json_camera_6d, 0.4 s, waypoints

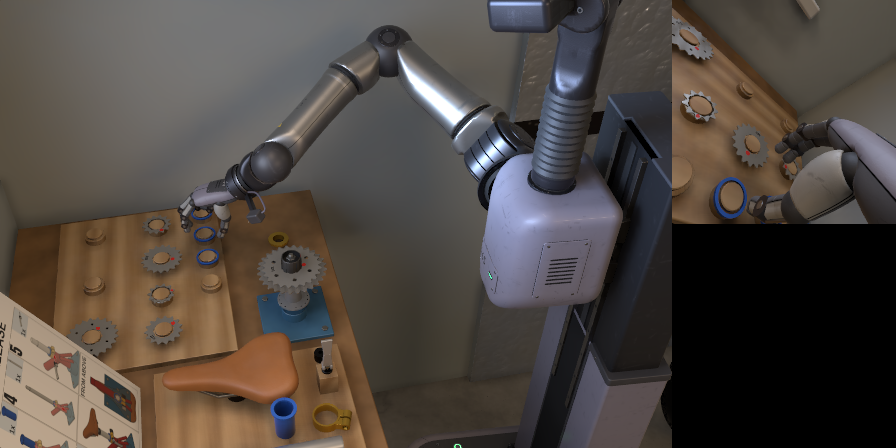R -239 9 1432, -19 72 67, -97 -23 -3, 47, tips 13 10 105, 20 69 105, 5 69 105, -8 34 55. Base. Camera 1044, -1 -76 -65
{"arm": {"position": [-0.239, 0.009, 1.432], "rotation": [-0.131, 0.654, -0.745, -0.972, -0.232, -0.033], "gripper": 0.047, "thumb": [0.013, 0.010, 0.105], "index": [0.020, 0.069, 0.105], "middle": [0.005, 0.069, 0.105], "ring": [-0.008, 0.034, 0.055]}, "base": [0.000, 0.000, 0.000]}

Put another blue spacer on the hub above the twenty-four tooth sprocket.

{"arm": {"position": [-0.245, 0.044, 1.474], "rotation": [-0.129, 0.656, -0.744, -0.992, -0.086, 0.097], "gripper": 0.048, "thumb": [0.013, 0.009, 0.105], "index": [0.020, 0.070, 0.105], "middle": [0.005, 0.069, 0.105], "ring": [-0.008, 0.034, 0.055]}, "base": [0.000, 0.000, 0.000]}
